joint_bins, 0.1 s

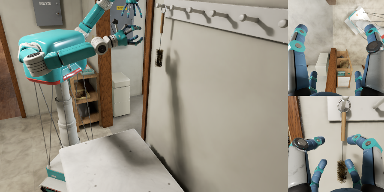R joints 79 60 -56 88 -73 -1 -58, 646 -146 695, 68 69 25, 62 -36 -69, 60, tips 0 -37 123, 36 0 123, 0 37 123, -37 0 123. L joints 142 50 -121 47 -40 115 -70, 458 283 734, 0 0 -100, 0 -100 0, 126, tips 0 73 123, 73 0 123, 0 -73 123, -73 0 123. Torso joints 659. Camera 982 -1176 883, -24 86 -46, 96 29 5

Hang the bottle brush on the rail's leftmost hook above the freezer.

done
